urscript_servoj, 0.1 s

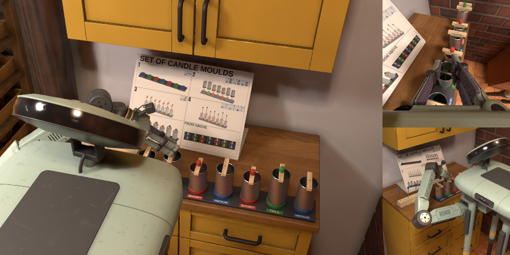R joints -86 92 49 133 41 68 18, 529 -70 167, 20 -77 -61, -97 -26 1, 22. Torso joints 612. Camera -478 -339 1017, 78 16 -60, 22 -97 3
servoj([-1.4983, 1.5992, 0.8560, 2.3138, 0.7187, 1.1852, 0.3195])
rq_move(209)
set_torso([0.612])

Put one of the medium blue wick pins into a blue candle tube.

rq_move(196)
